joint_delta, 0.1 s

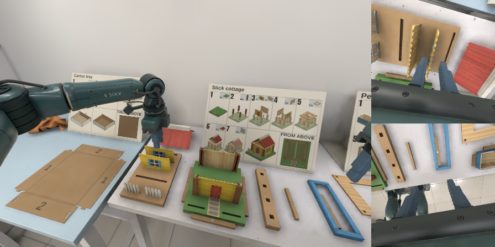R joints 137 62 -125 110 -68 91 39, 405 -312 200, 0 0 -100, 4 -100 0, 55. L joints 100 40 -99 86 -82 87 135, 522 211 109, 0 0 -100, 100 -1 0, 24. Torso joints 293. Base. Camera 117 19 463, 83 18 -53, 22 -98 0

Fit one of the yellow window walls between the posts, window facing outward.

L482502494505487480504500 B500500500
